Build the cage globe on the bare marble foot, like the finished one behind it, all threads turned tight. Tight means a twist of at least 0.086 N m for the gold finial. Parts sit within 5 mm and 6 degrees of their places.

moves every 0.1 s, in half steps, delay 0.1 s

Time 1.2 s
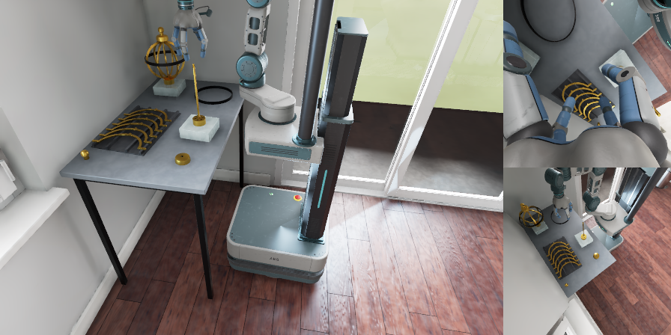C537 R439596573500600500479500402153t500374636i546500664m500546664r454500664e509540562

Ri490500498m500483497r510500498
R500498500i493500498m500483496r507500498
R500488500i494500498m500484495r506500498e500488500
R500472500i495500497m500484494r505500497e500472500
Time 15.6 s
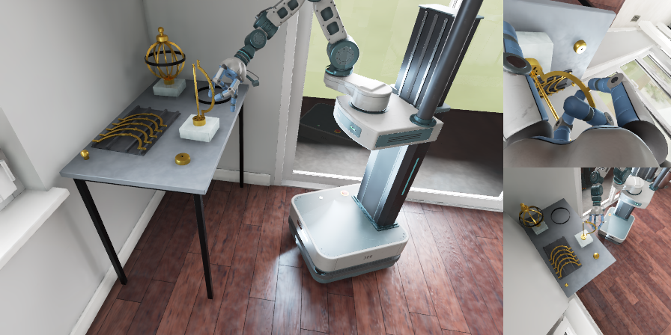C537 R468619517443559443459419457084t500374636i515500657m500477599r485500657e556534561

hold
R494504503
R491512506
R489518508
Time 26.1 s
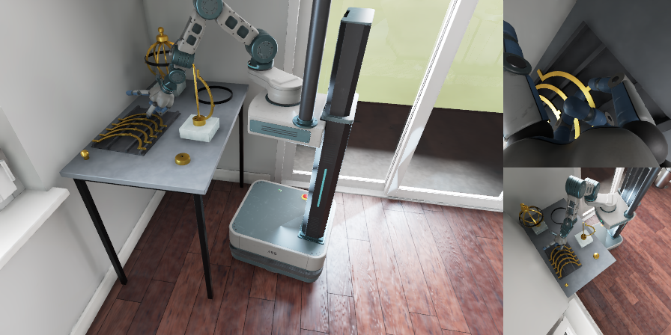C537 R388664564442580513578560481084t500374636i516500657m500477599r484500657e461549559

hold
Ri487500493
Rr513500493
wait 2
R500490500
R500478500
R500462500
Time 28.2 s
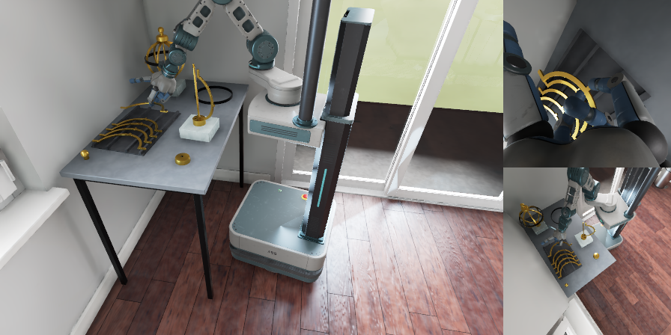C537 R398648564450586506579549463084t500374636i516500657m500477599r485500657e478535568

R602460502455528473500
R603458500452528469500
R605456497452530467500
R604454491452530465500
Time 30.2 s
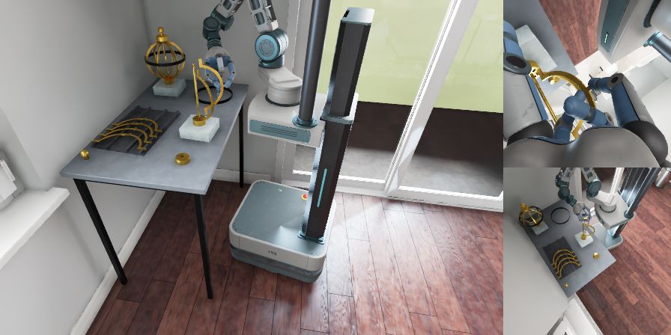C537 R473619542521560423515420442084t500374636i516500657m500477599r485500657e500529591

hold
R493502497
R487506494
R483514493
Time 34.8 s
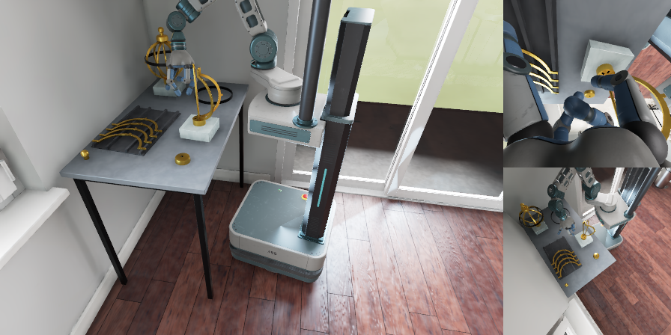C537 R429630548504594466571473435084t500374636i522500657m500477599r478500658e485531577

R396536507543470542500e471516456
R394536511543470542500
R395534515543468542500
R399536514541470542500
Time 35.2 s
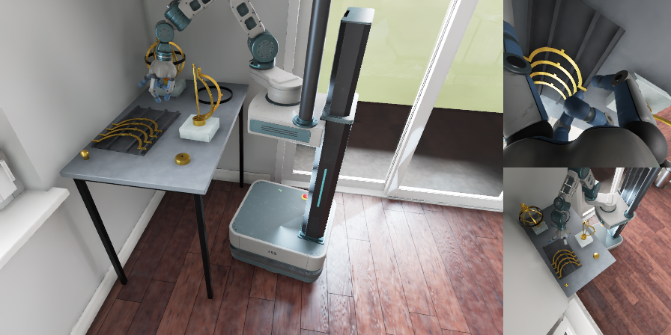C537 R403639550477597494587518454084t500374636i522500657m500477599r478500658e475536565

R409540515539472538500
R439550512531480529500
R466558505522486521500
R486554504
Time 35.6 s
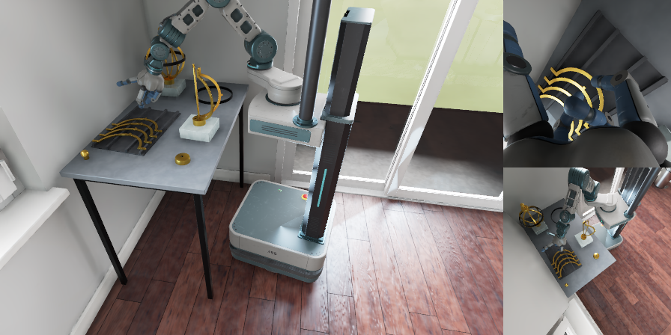C537 R387646552456589509586545475084t500374636i522500657m500477599r478500658e468541559

R497542505
R501524504
hold
R502502500
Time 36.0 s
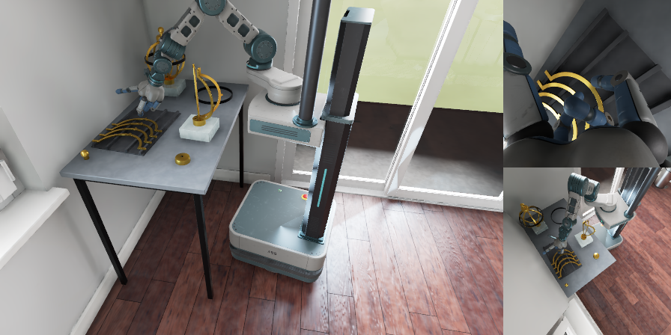C537 R385655553452587512584550480084t500374636i522500657m500477599r478500658e464546556

hold
hold
R502510500
R502520502
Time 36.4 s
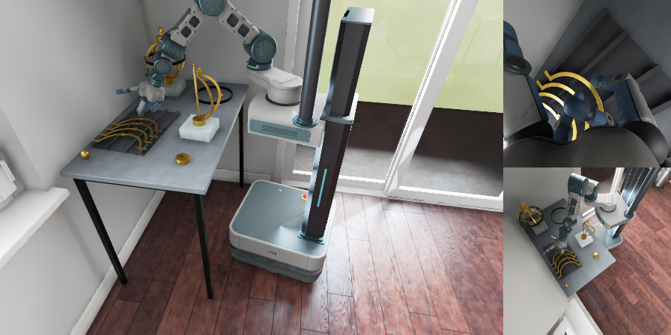C537 R385655553451587512584550480084t500374636i522500657m500477599r478500658e464546556

R500532502500498500500
R500536500
R502532500
R500522498
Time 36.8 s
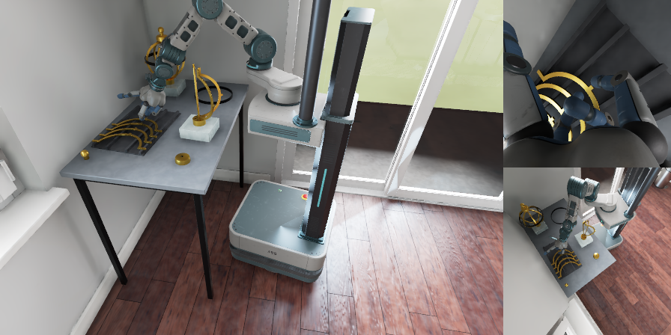C537 R385661553452587511584550480084t500374636i522500657m500477599r478500658e461549556

R500510500
R500504500
hold
hold
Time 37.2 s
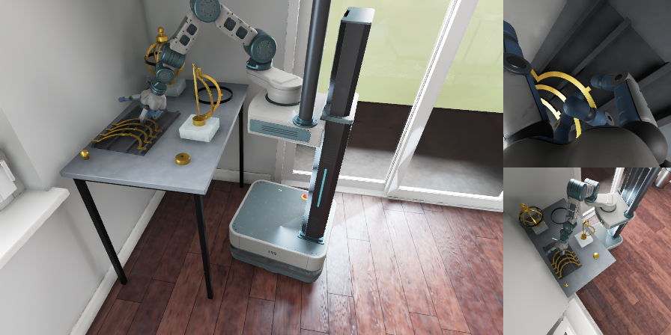C537 R385664553451587511584550480084t500374636i522500657m500477599r478500657e460551555

Ri493500501r507500501
Ri489500497r512500497
Ri488500496r513500495
Ri485500493r515500493
Ri485500492r515500492
hold
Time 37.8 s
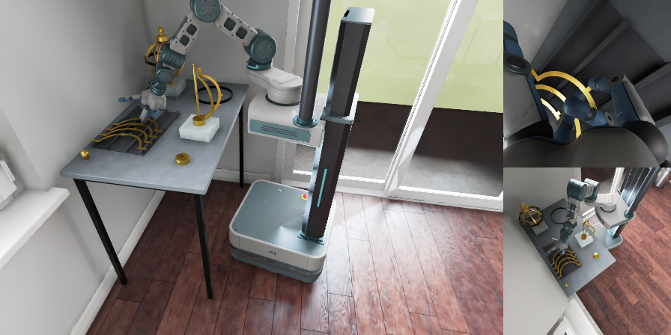C537 R385664553451587511584550480084t500374636i516500657m500477599r485500657e460551555

hold
Rr515500492
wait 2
R500488500
R500476500
R500464500
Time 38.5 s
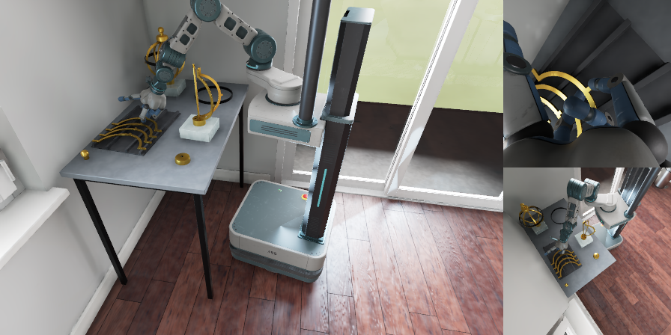C537 R385663553451587511584550480084t500374636i516500657m500477599r485500657e460550555

R500456500
R500456500
R502462500
R500478500
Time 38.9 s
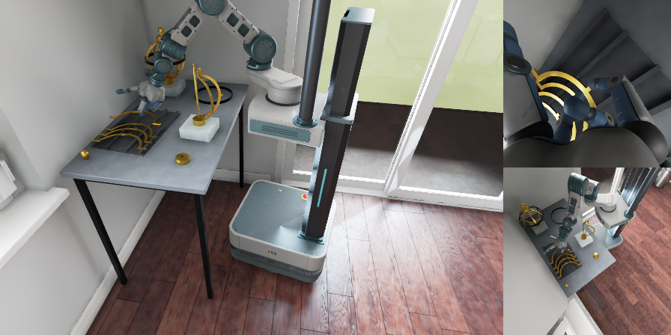C537 R385654553451587511584550480084t500374636i516500657m500477599r485500657e464545557

R500492500
hold
hold
R500484502499500496500
R501470504499500492500
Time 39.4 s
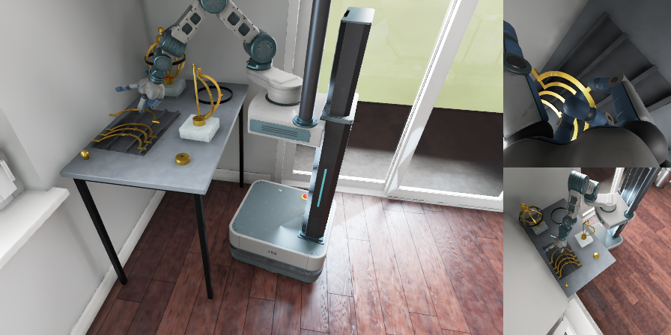C537 R385652553452587511585549480084t500374636i516500657m500477599r485500657e466543557

R502456514495500485500
R510452525494500475500
R524450539490500463500
R542456548486502452500
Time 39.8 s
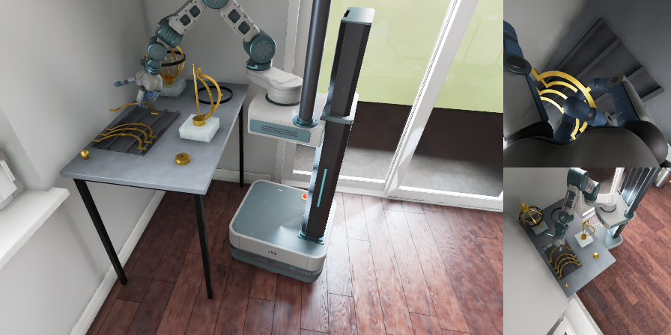C537 R387644556461592509589540479084t500374636i516500657m500477599r485500657e467540561

R566462556483502444500
R584466557482500440500
R598466553482500440500
R603468546485500442500
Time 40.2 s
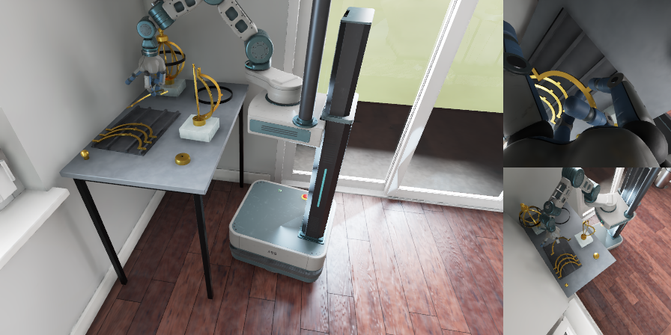C537 R403635568504600498597496477084t500374636i516500657m500477599r485500657e466539572

R605470538485500444500
R608470529485502446500
R603468522485502448500
R596466515486500452500
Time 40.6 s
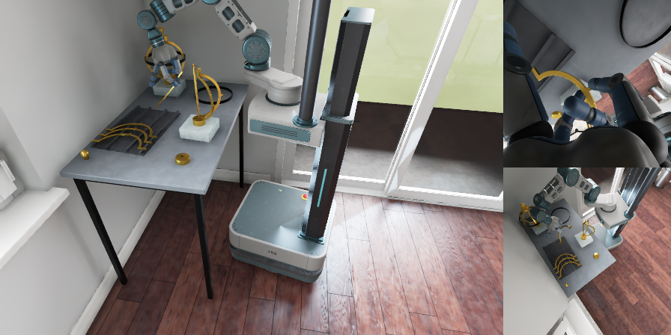C537 R423629574537592489590462478084t500374636i516500657m500477599r485500657e464540577

R590468506487500456500
R585468496489500457500
R583464487489500455500
R577464473486500454500
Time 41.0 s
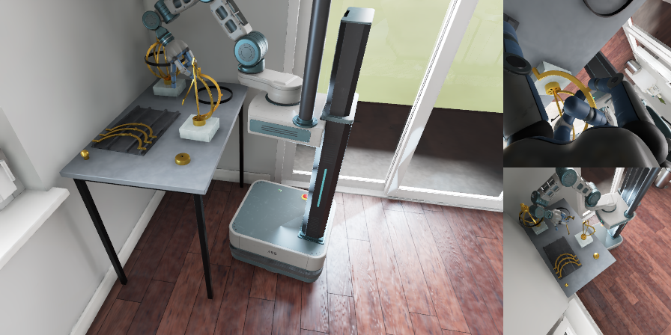C537 R443621576563575482573434482084t500374636i516500657m500477599r485500657e461539577

R554480459489502457500
R528498449491500467500
R509512454495500481500
R499516466
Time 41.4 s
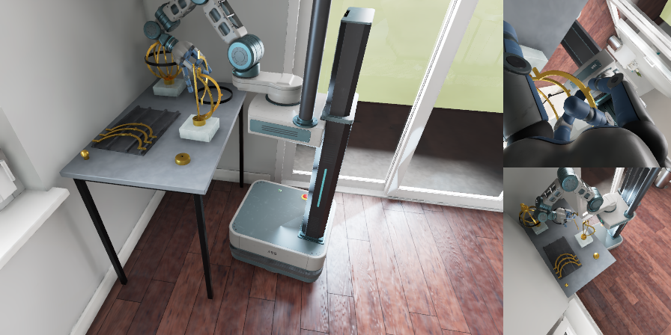C537 R455616569582553477551415488084t500374636i516500657m500477599r485500657e456540569

R497510482
hold
hold
hold
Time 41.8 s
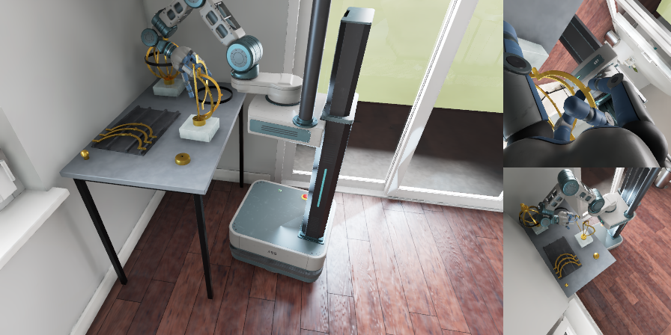C537 R455618564583550476548413488084t500374636i516500657m500477599r485500657e454541565

R499504492
R495506481
R494506473
R493508471
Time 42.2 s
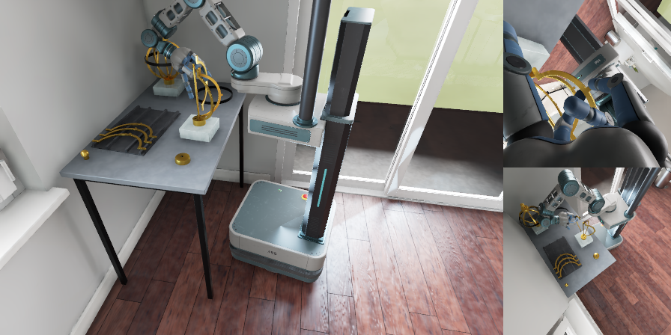C537 R454619562583550476548413488084t500374636i516500657m500477599r485500657e453542564

R494514473
R494518477
R496518486
R499516494
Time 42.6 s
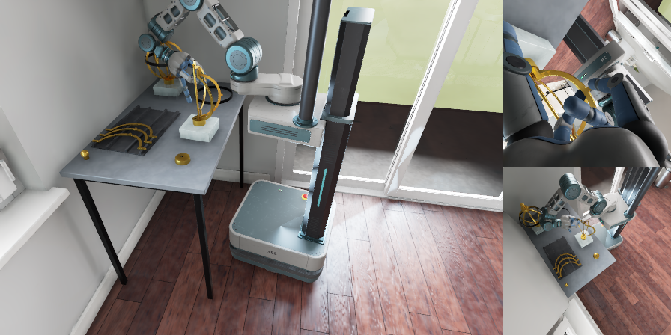C537 R453622556583550476548413488084t500374636i516500657m500477599r485500657e451543559

R500510498
hold
hold
hold
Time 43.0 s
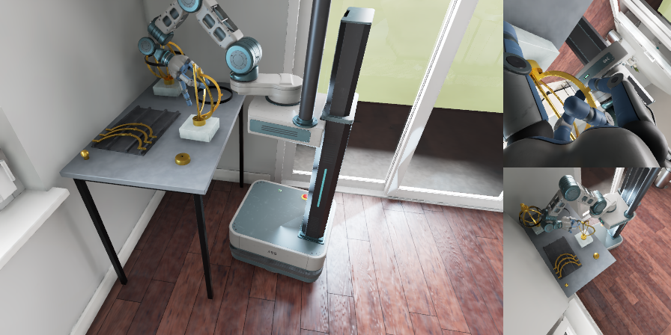C537 R453624556583550476548413488084t500374636i516500657m500477599r485500657e450544559

hold
hold
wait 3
R500508502498498500500
R500516502496496501500e491516518
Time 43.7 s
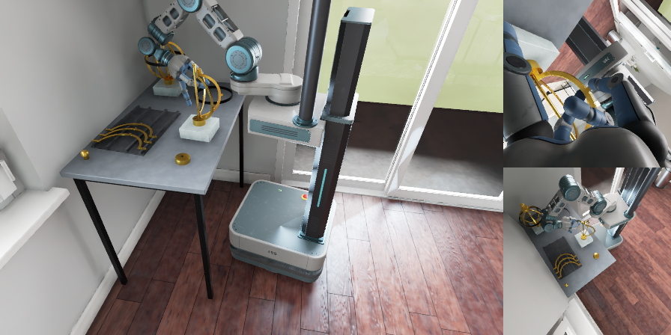C537 R453625556583550477549413489084t500374636i516500657m500477599r485500657e450544559

R501518504
R499516504498498502500
R500510502
R500504500
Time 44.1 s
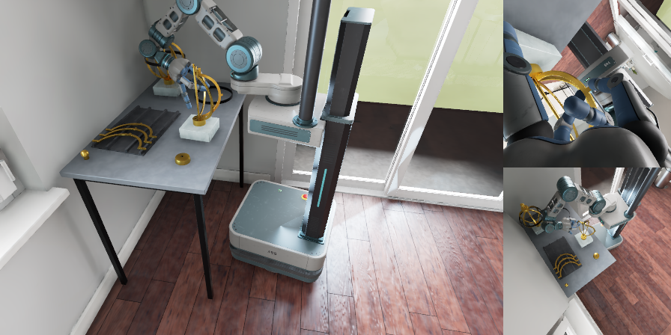C537 R453628556583550478550414491084t500374636i516500657m500477599r485500657e448547563

hold
hold
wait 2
Ri507500500r493500500
hold
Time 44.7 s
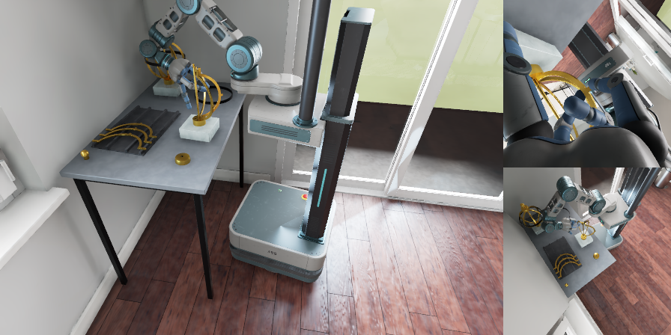C537 R453628556583550477550414491084t500374636i516500657m500477599r485500657e448547563

hold
Ri506500500r493500500
Ri502500500r498500500
Ri500500501
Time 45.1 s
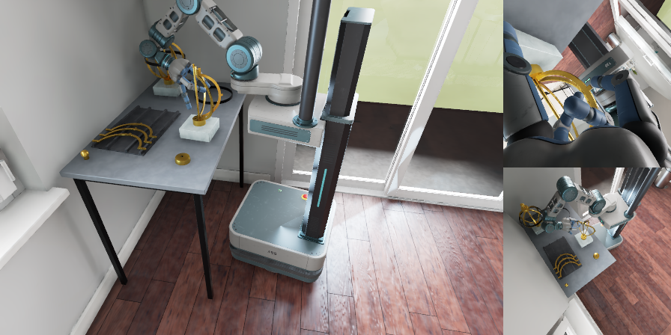C537 R453628556583550477550414491084t500374636i523500657m500477599r477500657e448547563

Rr501500501
hold
Ri499500500
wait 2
R490494504
R480486511
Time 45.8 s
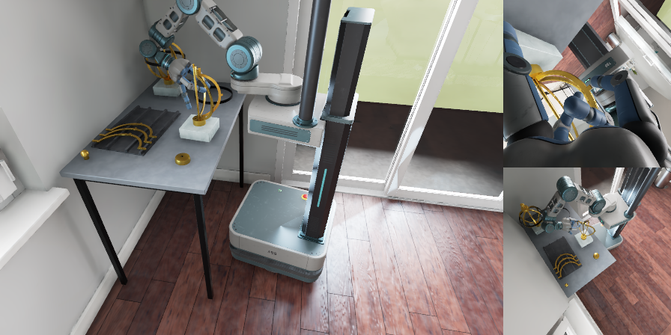C537 R452628556583550477550414491084t500374636i522500657m500477599r477500658e448547563

R477474522
R478468530500498502500
R470476515504498512500
R456494489508500525500
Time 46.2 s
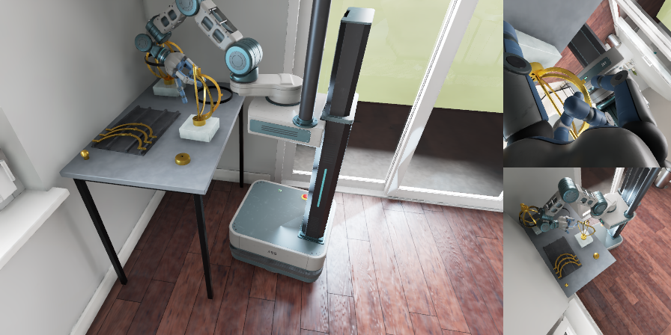C537 R447623561582552478551415491084t500374636i522500657m500477599r477500658e448547561

R437512462512500539500
R423524452514500550500
R420524454515502552500
R422518466513504555500
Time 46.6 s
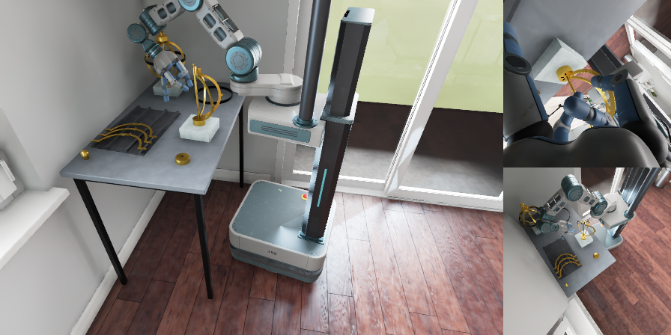C537 R433626553563576484574435485084t500374636i522500657m500477599r477500658e451542555

R413516474516504560500
R403516479519502568500
R399518488520502574500e553466467
R398522494520502574500
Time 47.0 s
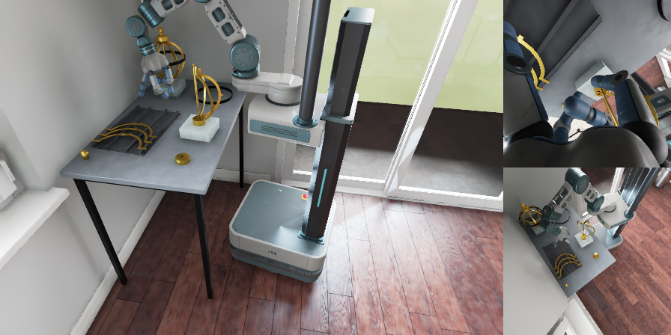C537 R410631547517598494596482478084t500374636i522500657m500477599r477500658e462533551

R401532492522502571500
R409542488521502568500
R422552484518502562500
R436560480517502554500
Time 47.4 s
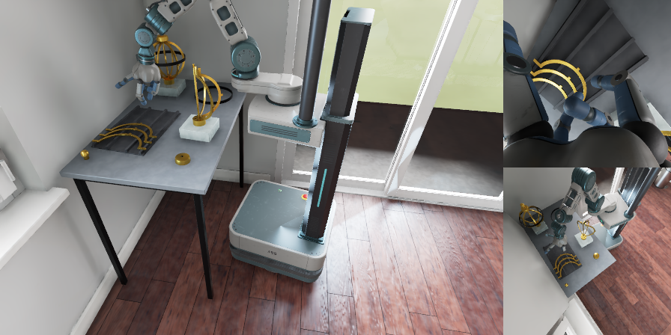C537 R389639545470595506592530477084t500374636i522500657m500477599r477500658e464532545

R457564483512500539500
R478562487508500525500
R493556495504500514500
R502544500
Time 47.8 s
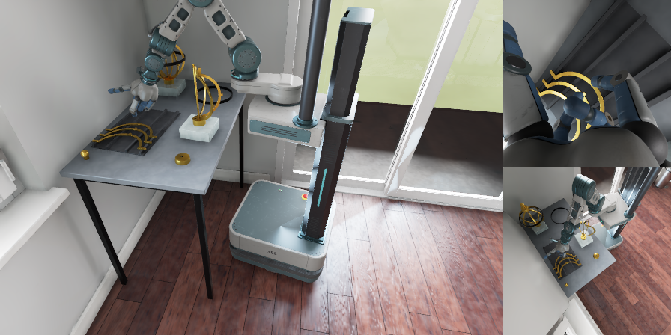C537 R382650542453587512585549479084t500374636i522500657m500477599r477500658e458536539

R502526502500500502500
hold
hold
hold
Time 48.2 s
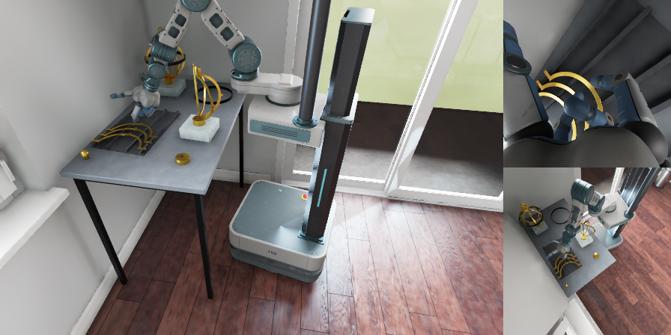C537 R383655542451587512584550479084t500374636i522500657m500477599r477500658e454539538

R500518502
R500536502
R500544500
R500538500
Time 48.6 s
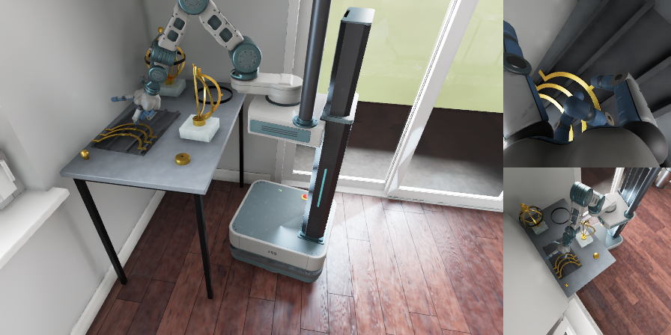C537 R383660542451587512584550479084t500374636i522500657m500477599r477500658e452541538

R500522500
hold
hold
hold
Ri490500498r510500498
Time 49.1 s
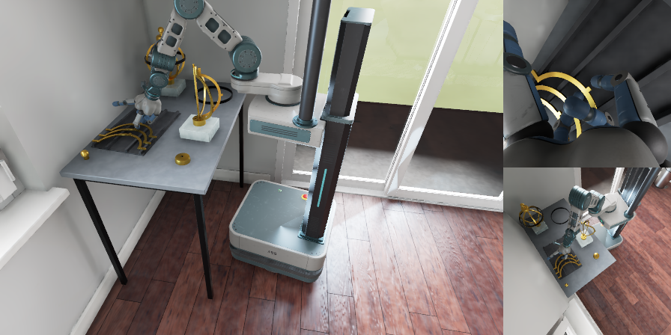C537 R383664542451587512584550479084t500374636i522500657m500477599r478500658e448544537

Ri489500497r512500497
Ri489500496r512500496
Ri488500495r513500494
Ri487500494r514500493
hold
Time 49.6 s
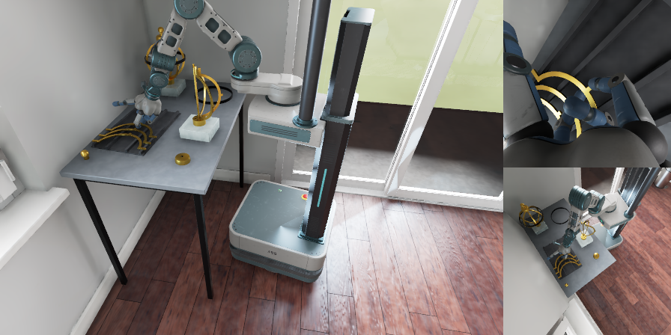C537 R383664542451587512584550479084t500374636i516500656m500477599r485500657e448544537

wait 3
R500490500
R500478500
R502462500
R502454500
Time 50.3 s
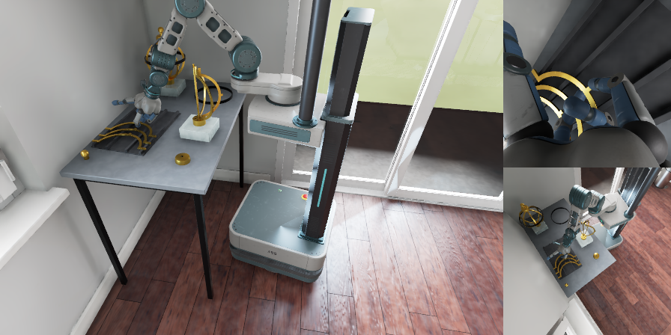C537 R382662542451586512584550479084t500374636i516500657m500477599r485500657e450543537

R500454500
R498464500
R500478500
R500492500
